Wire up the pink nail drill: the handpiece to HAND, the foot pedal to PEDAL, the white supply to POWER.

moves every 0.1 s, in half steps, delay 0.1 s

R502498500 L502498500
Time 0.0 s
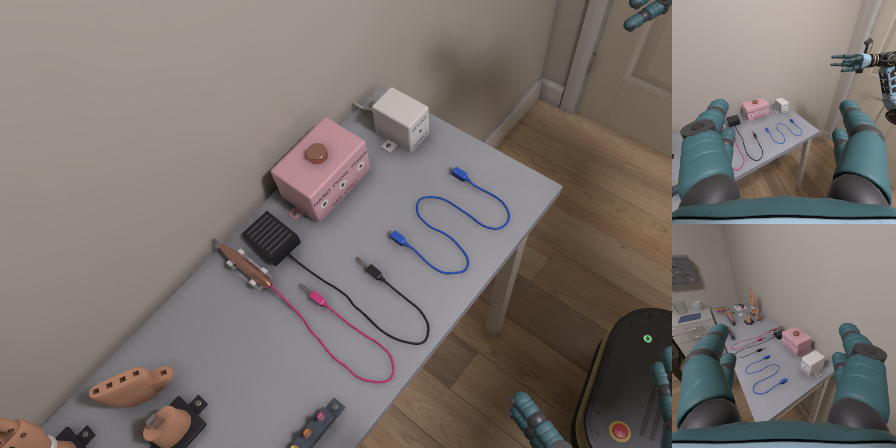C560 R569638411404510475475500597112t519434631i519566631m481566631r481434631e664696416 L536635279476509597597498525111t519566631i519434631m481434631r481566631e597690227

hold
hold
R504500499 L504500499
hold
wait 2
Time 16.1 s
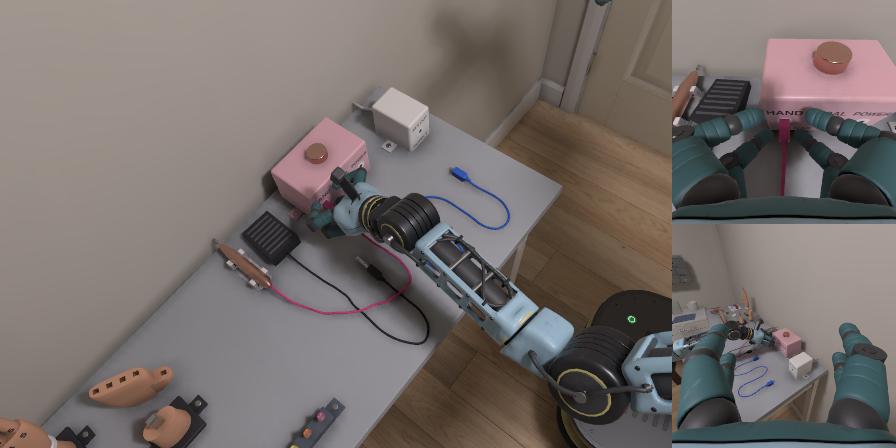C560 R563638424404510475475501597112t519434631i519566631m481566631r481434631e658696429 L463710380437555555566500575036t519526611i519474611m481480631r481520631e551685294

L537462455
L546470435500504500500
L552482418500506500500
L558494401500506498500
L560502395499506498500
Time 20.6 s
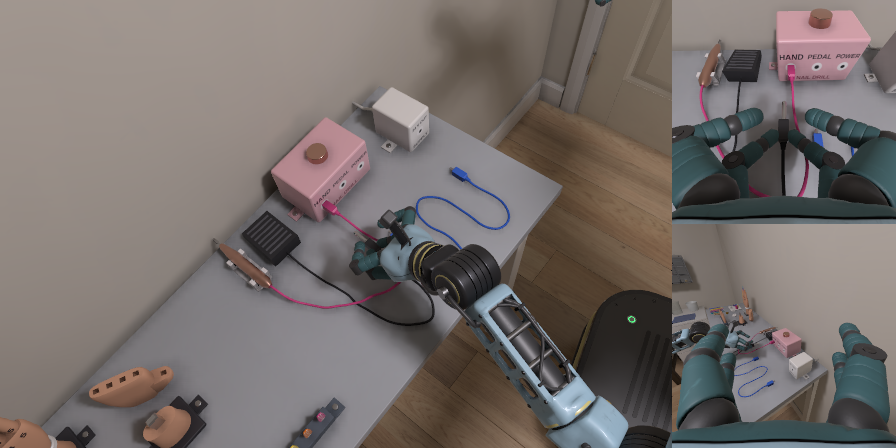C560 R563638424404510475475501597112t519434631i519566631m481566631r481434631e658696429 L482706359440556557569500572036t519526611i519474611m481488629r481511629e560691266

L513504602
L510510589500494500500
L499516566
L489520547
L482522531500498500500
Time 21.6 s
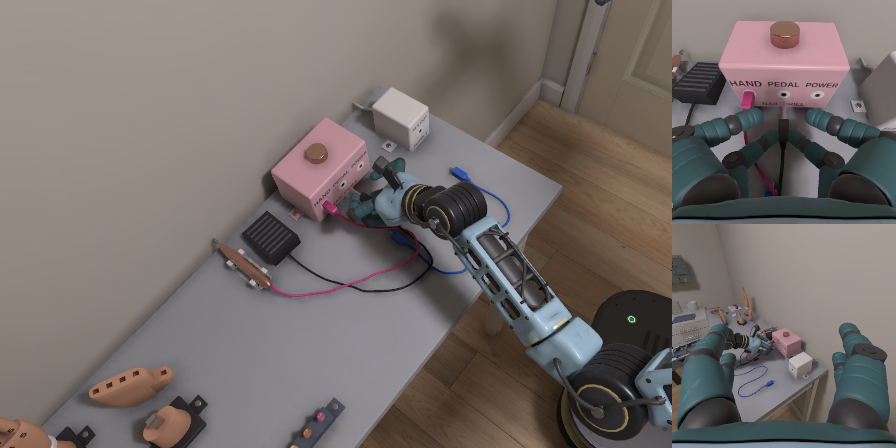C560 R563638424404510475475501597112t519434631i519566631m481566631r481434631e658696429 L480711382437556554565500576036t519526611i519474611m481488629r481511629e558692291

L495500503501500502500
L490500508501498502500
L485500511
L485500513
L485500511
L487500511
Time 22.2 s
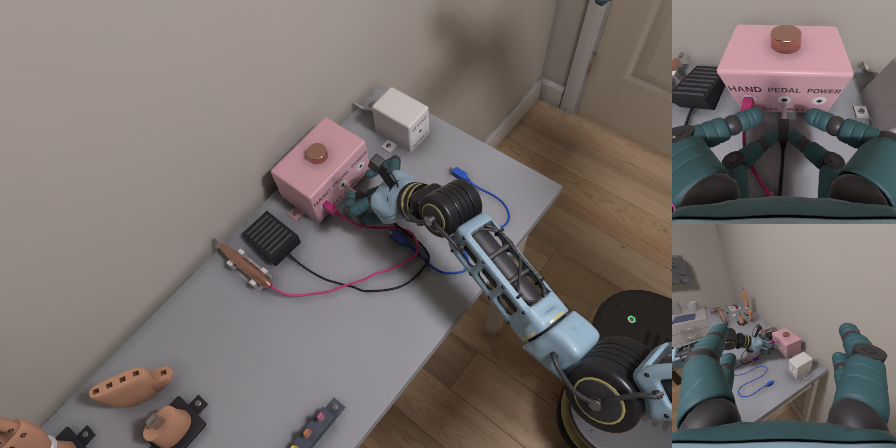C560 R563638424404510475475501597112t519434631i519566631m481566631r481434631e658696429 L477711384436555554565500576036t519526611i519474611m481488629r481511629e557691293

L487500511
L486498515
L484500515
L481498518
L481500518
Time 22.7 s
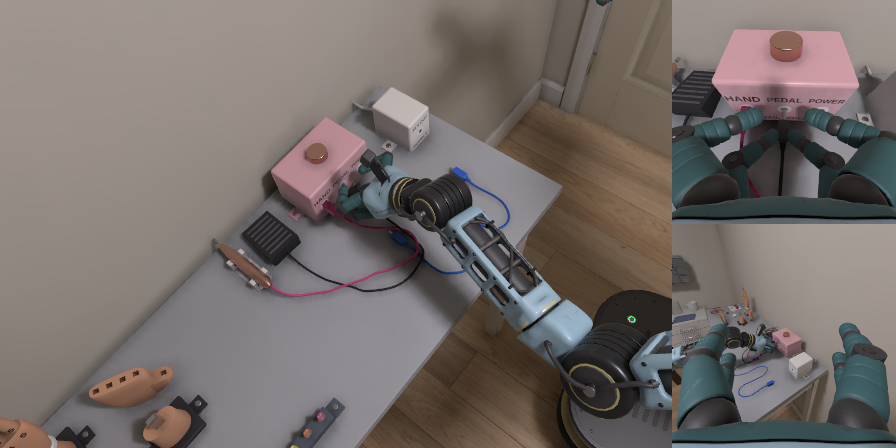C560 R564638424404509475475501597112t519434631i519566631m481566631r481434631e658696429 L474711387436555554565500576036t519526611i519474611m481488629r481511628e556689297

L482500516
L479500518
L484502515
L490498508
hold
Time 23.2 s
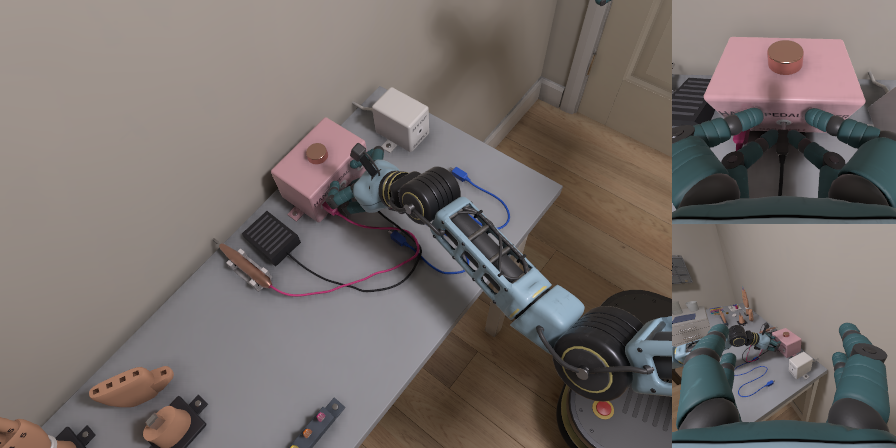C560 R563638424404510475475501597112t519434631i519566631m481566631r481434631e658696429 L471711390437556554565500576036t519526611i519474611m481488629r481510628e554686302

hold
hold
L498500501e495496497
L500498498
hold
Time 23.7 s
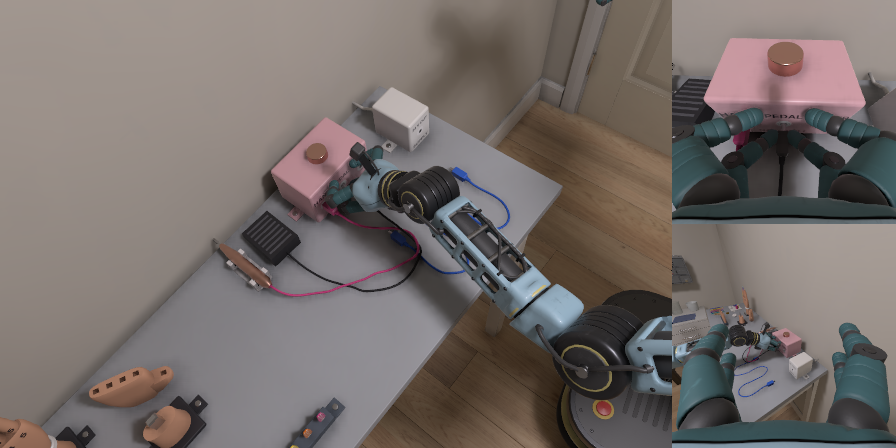C560 R563638424404509475475501597112t519434631i519566631m481566631r481434631e658696429 L470711390437556554565500576036t519526611i519474611m481487629r481510628e554686302

L500498498
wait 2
Lm500504497r500496497
Lm500486499r500512498
Lm500488498r500510497
Lm500487498r500510496
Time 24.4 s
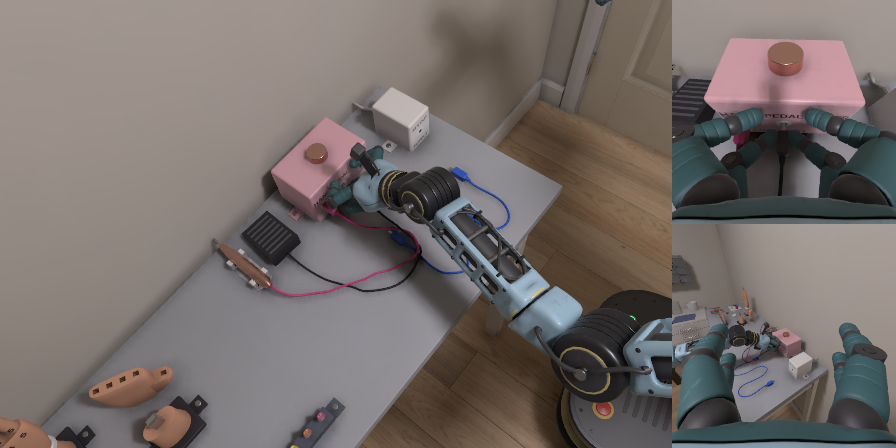C560 R563638424404510475475501597112t519434631i519566631m481566631r481434631e658696429 L470711390436555554565500576036t519526611i519474611m481485628r481513627e554686301

Lm500497500r500506500
Lm500503501r500502502
Lm500505502r500499503
Lm500504501
hold
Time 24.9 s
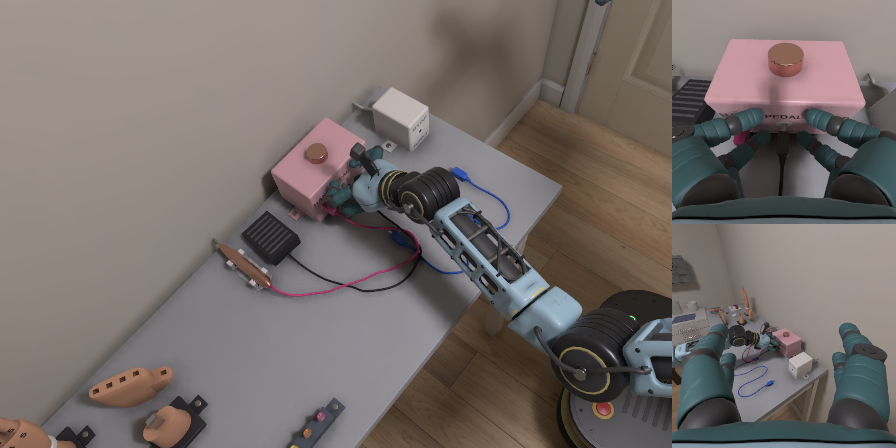C560 R563638424404510475475501597112t519434631i519566631m481566631r481434631e658696429 L470711390436555554565500576036t519526611i519474611m481478628r481522627e554686301

hold
L508500494m500501500
L513502487500502500500
L517502481m500501501r500499501
L517502479500504500500m500500502r500499503
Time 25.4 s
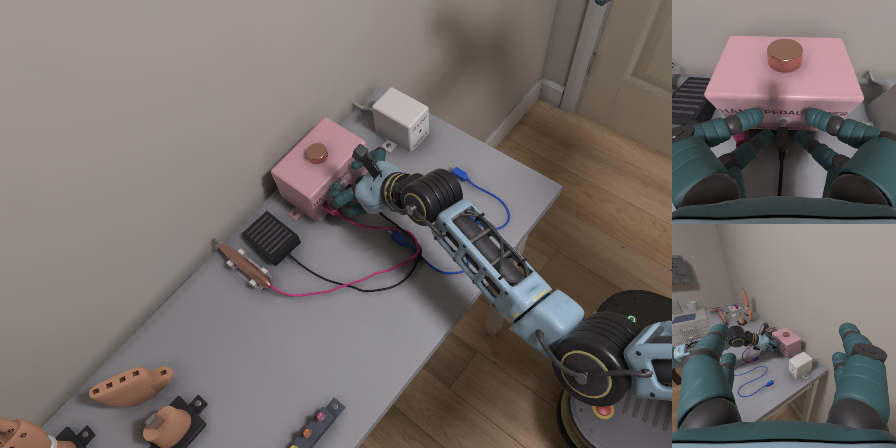C560 R563638424404510475475501597112t519434631i519566631m481566631r481434631e658696429 L472712389437555554565500576036t519526611i519474611m481480628r481521627e554687300

L519502482
L516502483
Lm500500501r500500501
Lr500500501
hold
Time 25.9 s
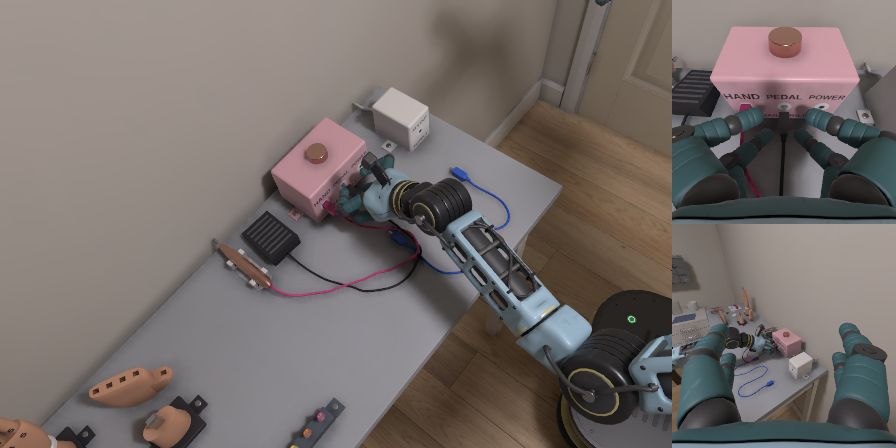C560 R563638424404510475475501597112t519434631i519566631m481566631r481434631e658696429 L475712386437555555566500575036t519526611i519474611m481480631r481520631e556690295

hold
L502498499m500517497r500483497
Lm500524490r500476490
Lm500523489r500477489
Lm500522487r500478487
Lm500522487r500478487
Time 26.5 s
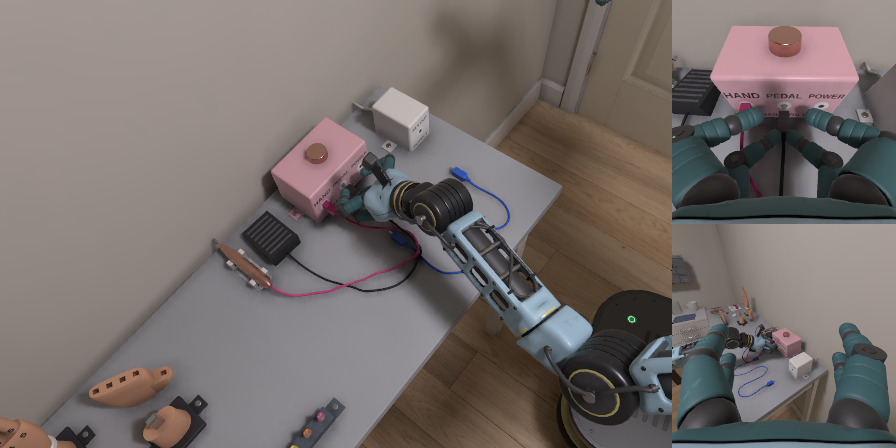C560 R563638424404510475475501597112t519434631i519566631m481566631r481434631e658696429 L475712386437555555566500575036t519526611i519474611m481491628r481509628e556690295

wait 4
L497498503502500500500
L494498507
L489498512
L486500515
L482500516
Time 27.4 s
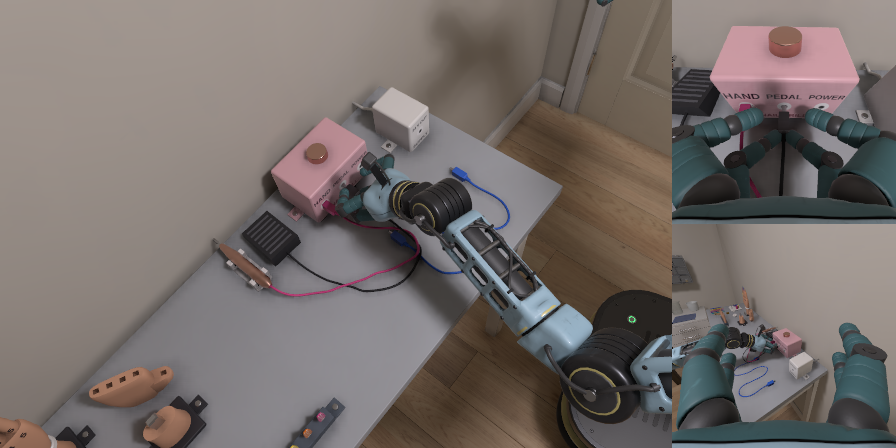C560 R564638423404509475475500597112t519434631i519566631m481566631r481434631e658696429 L475712386438556555566500575036t519526611i519474611m481491628r481509628e556689296

L479500520
L477500521
L479500520
hold
hold
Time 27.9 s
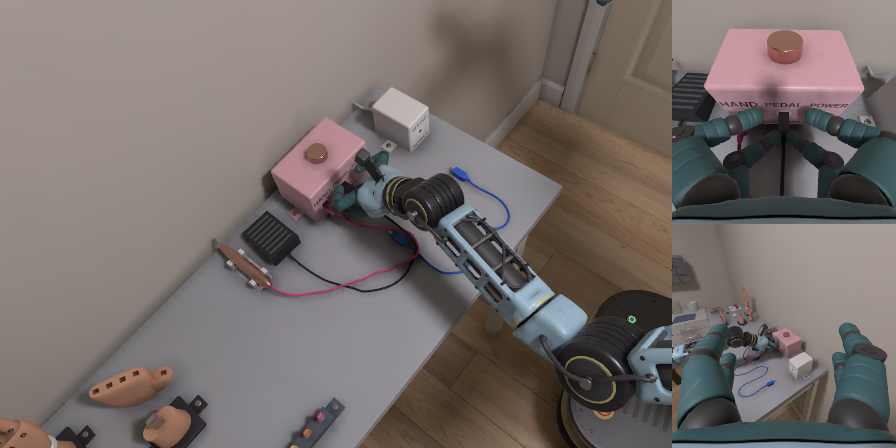C560 R564638423404509475475500597112t519434631i519566631m481566631r481434631e658696429 L473712388438556555566500575036t519526611i519474611m481491627r481509627e554687299

hold
hold
L492498506
L498496501
L502496499
L507496496
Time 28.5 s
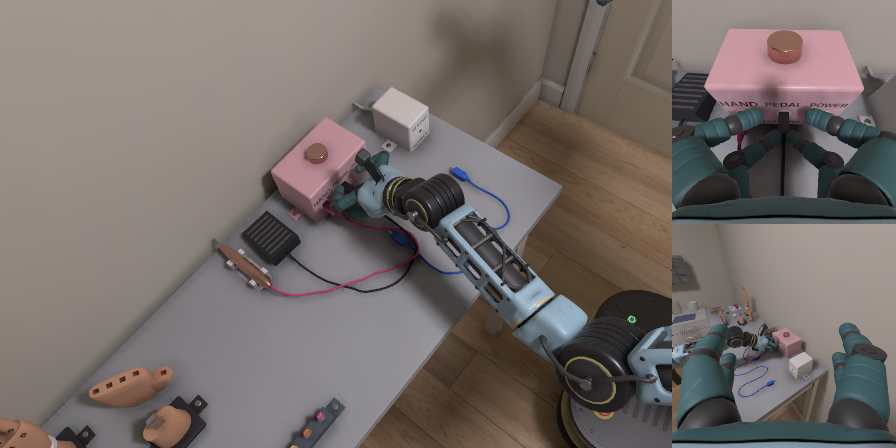C560 R563638424404510475475501597112t519434631i519566631m481566631r481434631e658696429 L473712388438556555566500575036t519526611i519474611m481491627r481509627e554688299

L507494496
hold
hold
hold
hold
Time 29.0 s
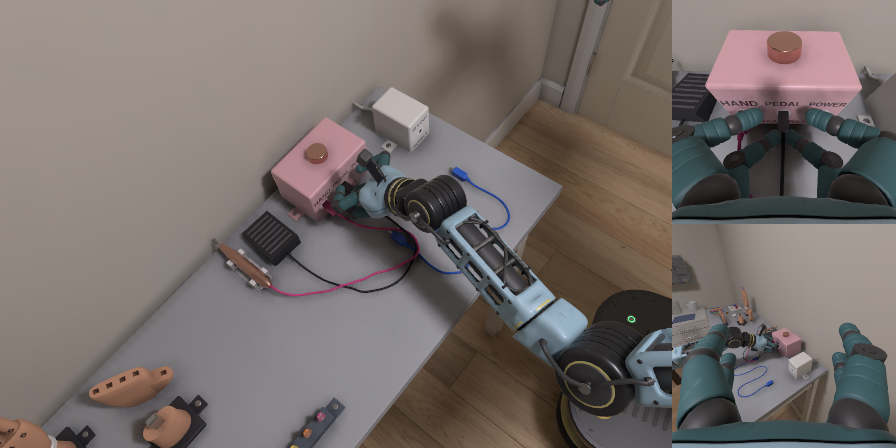C560 R563638424404510475475501597112t519434631i519566631m481566631r481434631e658696429 L473712388437555555566500575036t519526611i519474611m481491628r481508628e555689297

Lm500505496r500496497
Lm500489498r500511498
Lm500490497r500510497
Lm500490497r500510497
Lm500492502r500508502
Lm500497504r500504504
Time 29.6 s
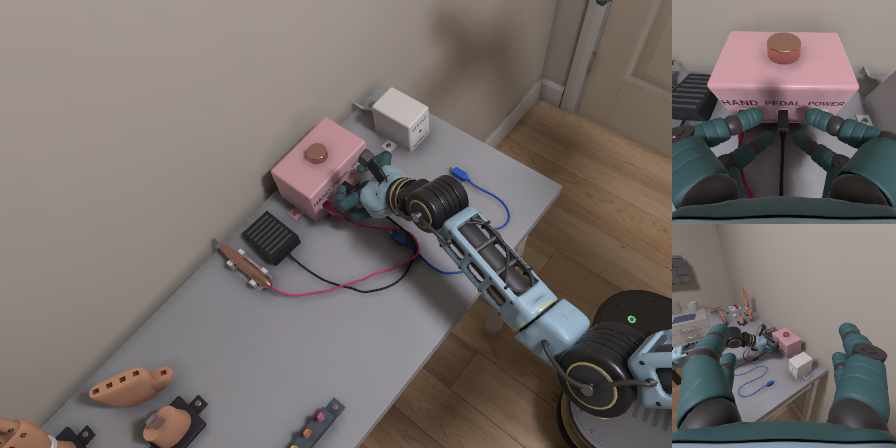C560 R563638424404510475475501597112t519434631i519566631m481566631r481434631e658696429 L474712388437555555566500575036t519526611i519474611m481481625r481518625e555689297

L500500498m500501504r500500504
Lm500502504r500499504
hold
hold
L508490492
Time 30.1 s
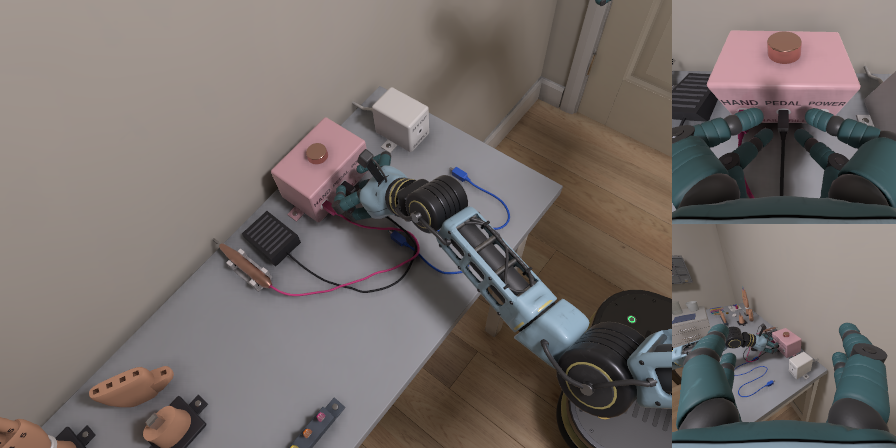C560 R563638424404510475475501597112t519434631i519566631m481566631r481434631e658696429 L473712388437555555566500575036t519526611i519474611m481480631r481520631e555689297

L516482485
L527470473500502500500
L535464465e500508455
L544468451500504500500
L552476438
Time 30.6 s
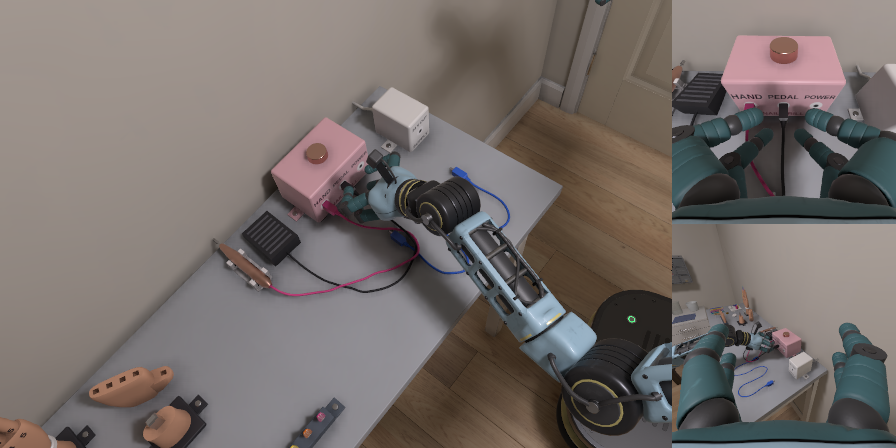C560 R563638424404510475475501597112t519434631i519566631m481566631r481434631e658696429 L478707383438555556567500574036t519526611i519474611m481480631r481520631e556691292

L561488426498504500500
L564496419498506500500
L561500424
L551502434499504498500
L538502451
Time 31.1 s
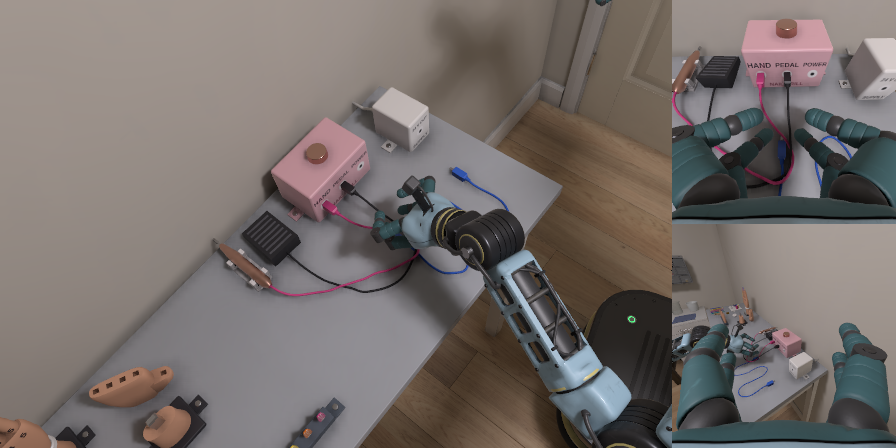C560 R563638424404509475475501597112t519434631i519566631m481566631r481434631e658696429 L492705368440555558569500572036t519526611i519474611m481480631r481520631e562694274

L526502467500502498500
L515502481500502500500
hold
hold
hold
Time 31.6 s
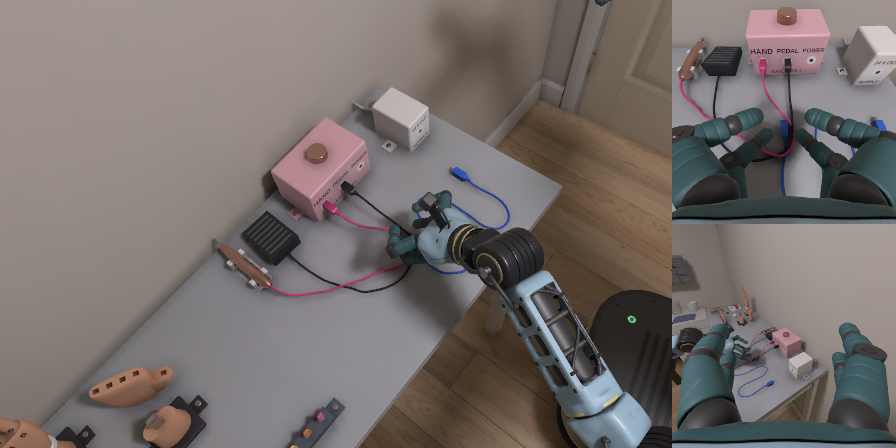C560 R563638424404510475475501597112t519434631i519566631m481566631r481434631e658696429 L496705362441556558570500571036t519526611i519474611m481480631r481520631e566695266

L495510497e497496497
L489522495500498500500e497496497
L481536492e500500498
L478546489e504502501
L483546492500498500500e506504501
L491540496e507506504
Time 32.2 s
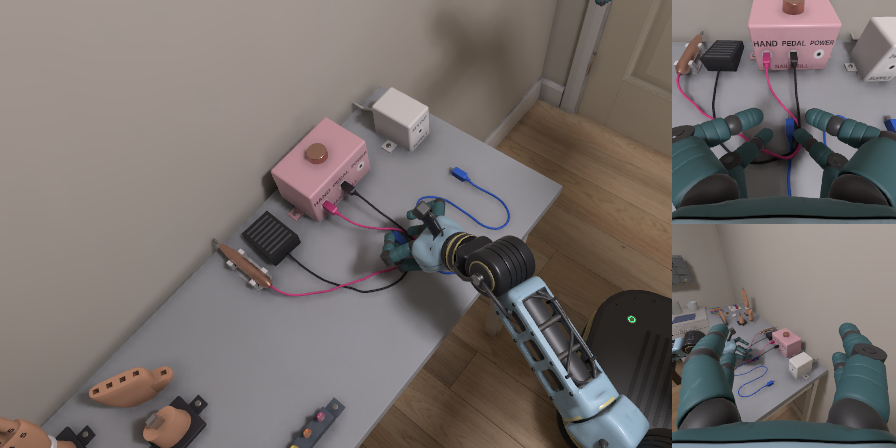C560 R563638424404510475475501597112t519434631i519566631m481566631r481434631e658696429 L493711361440556558570500572036t519526611i519474611m481480631r481520631e566695266

L501530504
L508522510
L512516517
L510512519
L503508521
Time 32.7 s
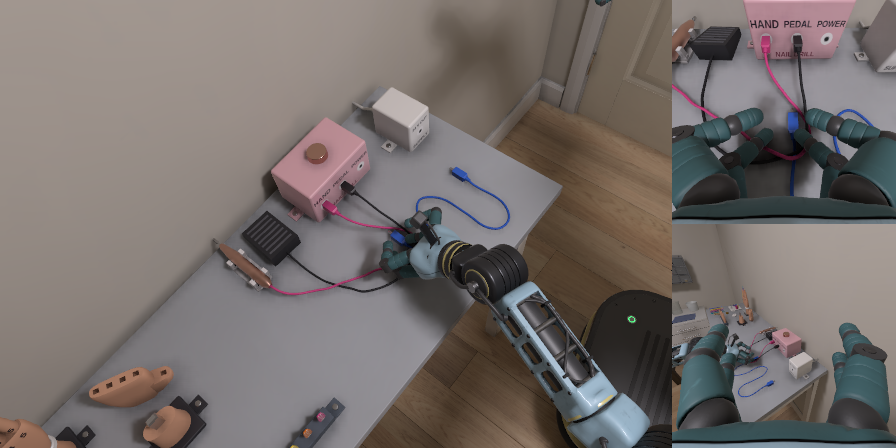C560 R563638424404510475475501597112t519434631i519566631m481566631r481434631e658696429 L492718362440556557569500572036t519526611i519474611m481480631r481520631e567696267

L499504520
L497500514
hold
hold
hold
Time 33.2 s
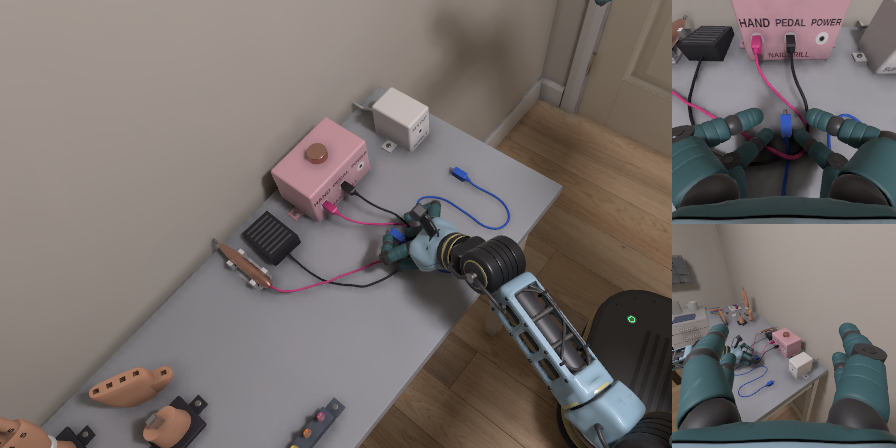C560 R563638424404510475475501597112t519434631i519566631m481566631r481434631e658696429 L492719366440556557569500572036t519526611i519474611m481480631r481519631e567697271

L501498504500494500500
L500498508500490500500
L500498508
hold
hold
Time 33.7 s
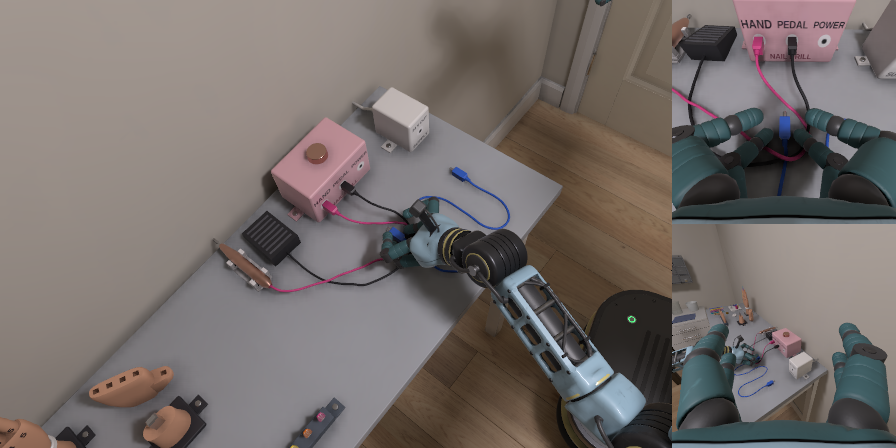C560 R563638424404510475475501597112t519434631i519566631m481566631r481434631e658696429 L492719367438556555566500575036t519526611i519474611m481480631r481519631e568698274

hold
Lm500517497r500482496
Lm500524490r500476490
Lm500524489r500477489
Lm500523488r500477488
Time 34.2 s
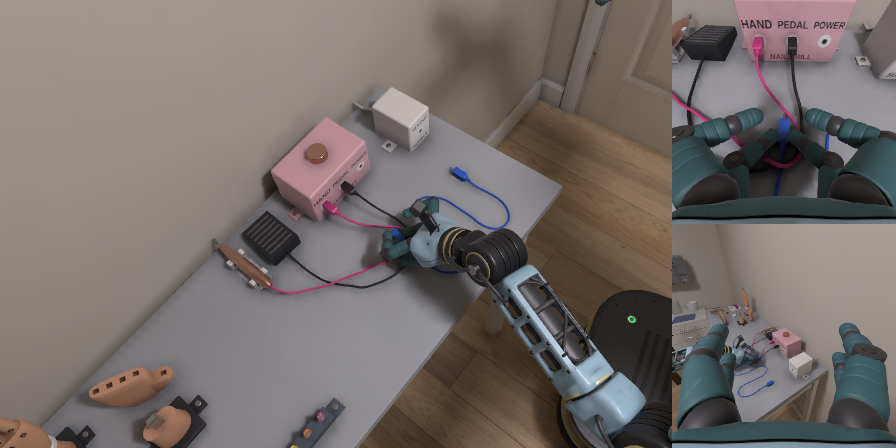C560 R563638424404510475475501597112t519434631i519566631m481566631r481434631e658696429 L492719367438556554566500575036t519526611i519474611m481487630r481511629e568698274

Lm500523488r500478487
hold
hold
Lr500478488
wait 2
L505488497
L508476494
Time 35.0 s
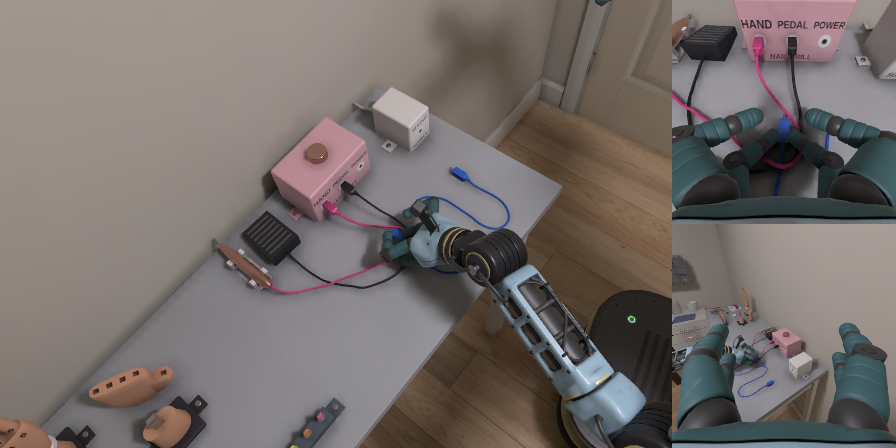C560 R563638424404510475475501597112t519434631i519566631m481566631r481434631e658696429 L492719367438556554566500575036t519526611i519474611m481488630r481511629e568698274

L510460492
L510450494500498500500
L508436502
L504432517500496500500e476490523
L504442546500496500500
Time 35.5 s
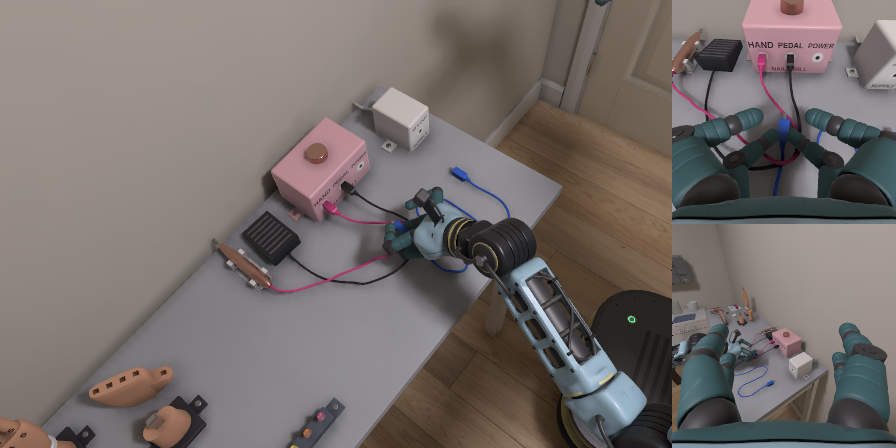C560 R563638424404510475475501597112t519434631i519566631m481566631r481434631e658696429 L494709367437556554565500576036t519526611i519474611m481488630r481511629e567698273

L501462574498494500500
L494488595499494498500
L485504599499494498500
L479518588500494500500
L474522568500496500500
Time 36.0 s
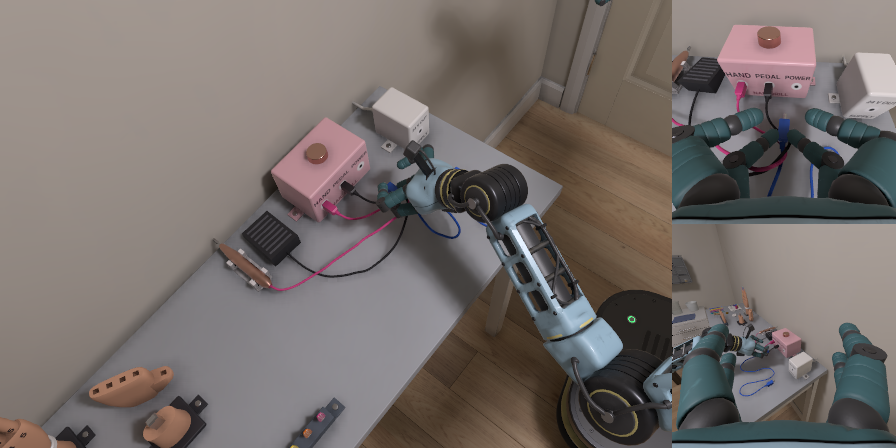C560 R563638424404510475475501597112t519434631i519566631m481566631r481434631e658696429 L491704384436558550562500579036t519526611i519474611m481488630r481511629e562696290

L472526549
L473528537500498500500
L477526527
L481522518
L489512510
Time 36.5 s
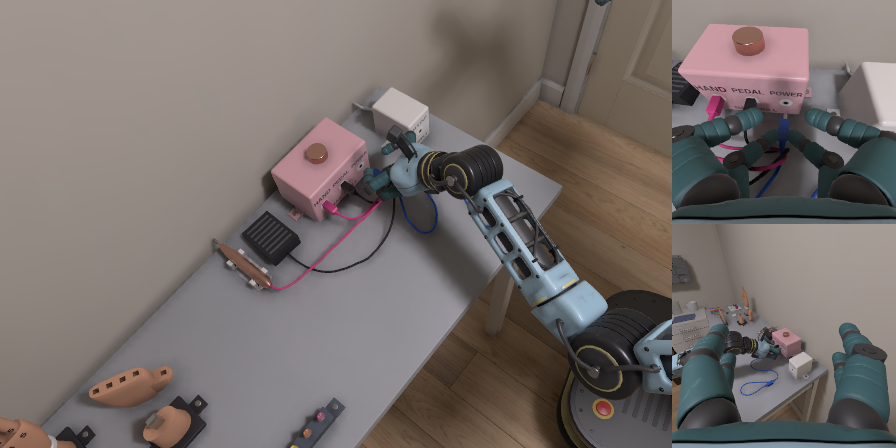C560 R563638424404510475475501597112t519434631i519566631m481566631r481434631e658696429 L485710394435558549560500580036t519526611i519474611m481488630r481511629e560692303

hold
hold
hold
hold
hold
